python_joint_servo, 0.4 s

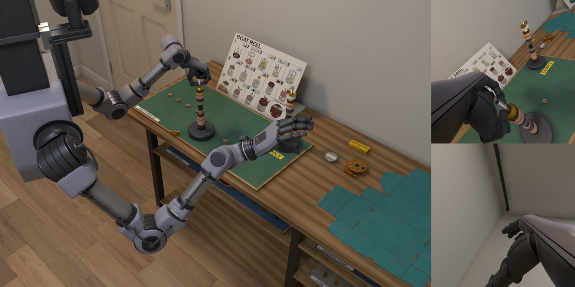R joints 26 14 111 138 30 -136, 684 -318 495, 92 -36 -18, 16 -9 98, 96, tips 15 -12 123, 26 105 124, 5 106 125, -16 106 122, -40 102 103. L joints 33 16 95 17 -92 7, 612 364 262, -2 -6 -100, -100 -7 2, 0, tips 15 -34 107, 21 -53 107, 5 -44 65, -12 -42 58, -27 -39 53. Torso joints 491. Base. Camera 94 -1194 1369, 26 71 -66, 93 -36 -1
right.servo_j([0.451, 0.250, 1.929, 2.408, 0.527, -2.369])
right.gripper.move(0.096)
right.move_thumb(0.015, -0.012, 0.123)
right.move_index(0.026, 0.105, 0.124)
right.move_middle(0.005, 0.106, 0.125)
right.move_ring(-0.016, 0.106, 0.122)
right.move_little(-0.040, 0.102, 0.103)
left.servo_j([0.577, 0.283, 1.650, 0.290, -1.599, 0.114])
left.gripper.move(0.000)
left.move_thumb(0.015, -0.034, 0.107)
left.move_index(0.021, -0.053, 0.107)
left.move_middle(0.005, -0.044, 0.065)
left.move_ring(-0.012, -0.042, 0.058)
left.move_little(-0.027, -0.039, 0.053)
torso.move(0.491)
base.move(0.000, 0.000, 0.000)

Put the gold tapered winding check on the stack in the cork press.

right.servo_j([0.452, 0.254, 1.928, 2.410, 0.527, -2.369])
left.servo_j([0.563, 0.275, 1.639, 0.282, -1.574, 0.111])
left.move_thumb(0.017, -0.041, 0.105)
left.move_index(0.021, -0.048, 0.106)
left.move_middle(0.005, -0.045, 0.064)
left.move_ring(-0.012, -0.043, 0.057)
left.move_little(-0.028, -0.040, 0.052)
